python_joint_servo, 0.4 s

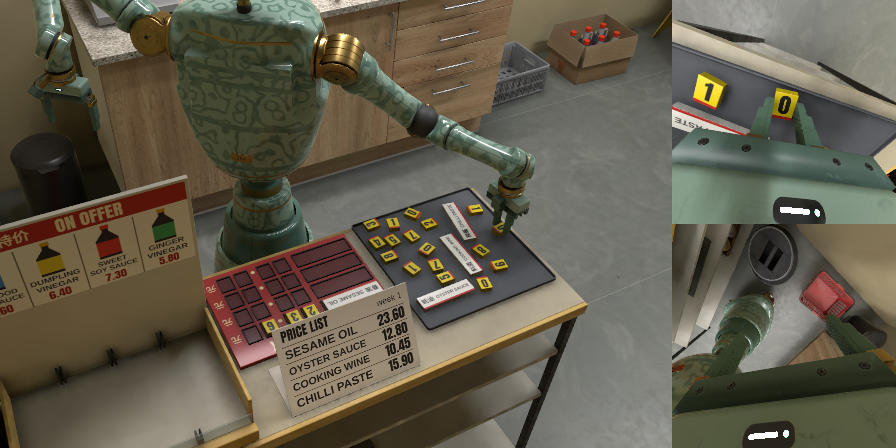R joints 22 125 -21 138 -89 77 -170, 273 -388 1100, 0 0 -100, 0 -100 0, 110. L joints -23 37 65 75 80 -116 116, 82 708 831, 0 0 -100, 69 72 0, 29. Torso joints 369. Base. Camera 1574 554 2140, -72 -15 -68, -22 97 3
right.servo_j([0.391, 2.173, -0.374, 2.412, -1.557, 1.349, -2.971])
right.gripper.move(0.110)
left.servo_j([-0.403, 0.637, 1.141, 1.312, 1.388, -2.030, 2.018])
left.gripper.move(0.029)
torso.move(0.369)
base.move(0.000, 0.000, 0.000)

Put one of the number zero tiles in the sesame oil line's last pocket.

right.servo_j([0.390, 2.173, -0.372, 2.412, -1.557, 1.350, -2.970])
left.servo_j([-0.445, 0.618, 1.092, 1.539, 1.540, -2.193, 2.193])
left.gripper.move(0.000)
